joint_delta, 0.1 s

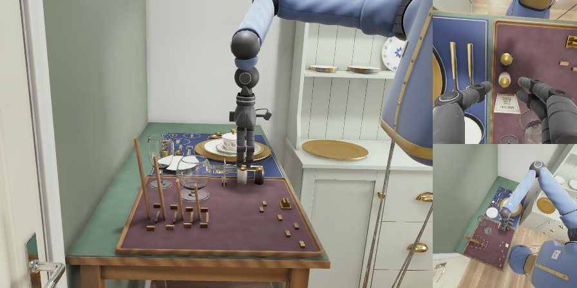R joints 99 36 -115 126 -70 -5 77, 579 -144 96, 0 0 -100, -19 98 0, 52, tips 0 -38 177, 15 36 178, -15 36 178. Torso joints 893. Base. Camera 474 1110 510, 15 -95 -28, -99 -16 3

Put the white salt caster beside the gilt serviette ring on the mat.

R492499498495503493495495t500505500i500495500m500495500 B500500500
